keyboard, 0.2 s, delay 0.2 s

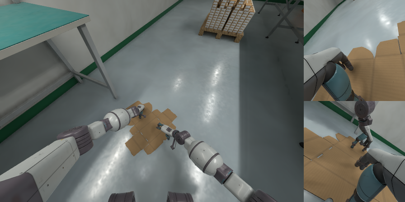R 105 946 299, -12 99 13, -67 -17 73, 119, tips 21 -14 152, 30 129 154, 6 130 154. L -109 975 520, -1 100 0, -23 0 -97, 61, tips 21 -3 153, 21 -113 154, 8 -55 93. Base. Head 0 55. Camera 997, 0 82 57, 100 0 0

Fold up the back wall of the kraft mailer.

L> f1
